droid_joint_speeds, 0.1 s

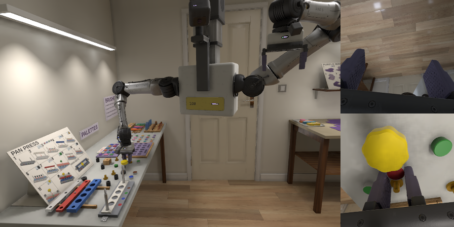R joints 58 95 -120 120 48 -37 27, 173 -495 817, 0 0 -100, 32 -95 0, 25. L joints -3 126 28 120 132 -90 41, 342 336 1348, 0 0 -100, 0 -100 0, 94. Torso joints 573. Base. Camera 1069 288 1333, -88 -44 -19, -44 90 -5

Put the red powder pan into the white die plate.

[0.00, 0.35, 0.22, 0.26, 0.24, -0.18, -0.34, 0.76, 0.00, 0.00, 0.00, 0.00, 0.00, 0.00, 0.00, 0.00, 0.000, 0.000, 0.000, 0.00]
